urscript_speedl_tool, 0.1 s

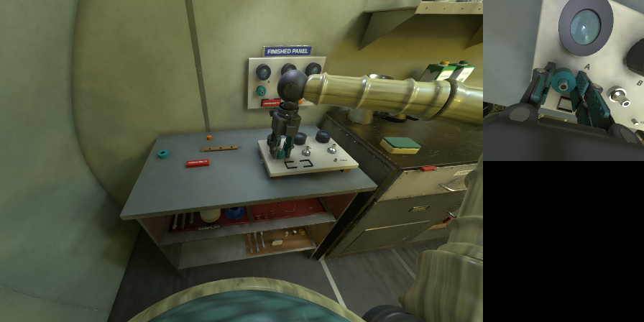R 147 367 495, 0 100 0, 99 0 14, 39. Base. Head -8 40. Camera 437, 0 64 77, 100 0 0

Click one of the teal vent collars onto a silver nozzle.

speedl(in_tool([0.001, -0.004, 0.035, 0.00, 0.00, 0.00]), a=5)
rq_move(188)
set_base([0.000, 0.000, 0.00])
set_head([0.00, 0.00])
